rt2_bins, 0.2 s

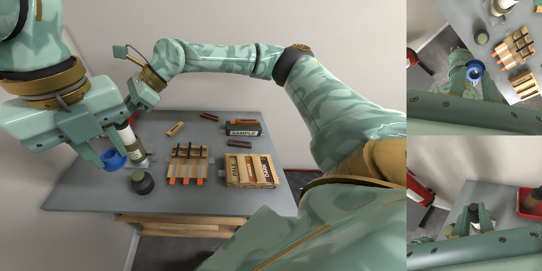R 540 -53 197, 15 80 -58, 98 -19 -1, 17. L 381 -8 238, 0 0 -100, 5 -100 0, 29. Base. Head -37 47. Camera 160 -48 451, 55 -41 -73, -60 -80 0

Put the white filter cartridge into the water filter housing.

0 129 128 108 128 128 128 255 128 128 128 128 128 128 255 128 128 128 128 128
